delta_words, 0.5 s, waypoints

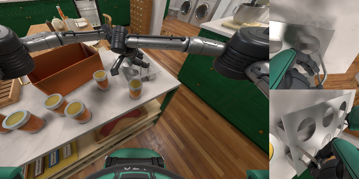R 59 301 393, 81 57 11, -43 46 78, 0, tips 12 44 123, 19 50 125, 5 52 124, -10 43 56, -22 41 51. L -65 297 620, 29 13 95, -7 -98 16, 25, tips 15 -27 125, 23 -67 126, 6 -67 126, -10 -40 66, -21 -39 60. Base. Head 0 43. Camera 418, 0 79 61, 100 0 0

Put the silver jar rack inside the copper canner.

R up 1 tipaway 0t506520491i500487494m500491495r500500500l500500500 L right 13 down 5 away 36 ccw 1 close 17t500492500i500510500m500510500l500500500 B500500499
